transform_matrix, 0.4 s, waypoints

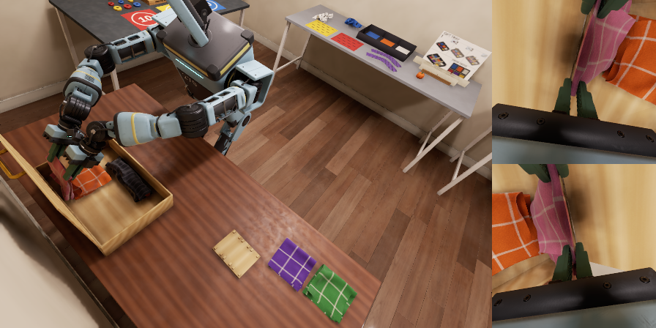R 754 -64 151, 69 8 -72, 72 1 69, 8. L 753 43 150, 69 -9 -72, -72 -2 -69, 11. Base. Camera 868 759 1005, -57 -30 -76, -64 75 19
right matrix: -0.068 0.721 0.690 0.754 0.996 0.014 0.084 -0.064 0.051 0.693 -0.719 0.151; gripper: 0.008
left matrix: -0.051 -0.722 0.689 0.753 -0.995 -0.018 -0.093 0.043 0.080 -0.691 -0.718 0.150; gripper: 0.011
base: 0.000 0.000 0.000

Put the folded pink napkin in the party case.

right matrix: -0.065 0.790 0.610 0.672 0.996 0.014 0.088 -0.065 0.061 0.613 -0.787 0.092; gripper: 0.006
left matrix: -0.050 -0.793 0.607 0.672 -0.995 -0.011 -0.097 0.043 0.084 -0.609 -0.789 0.092; gripper: 0.005
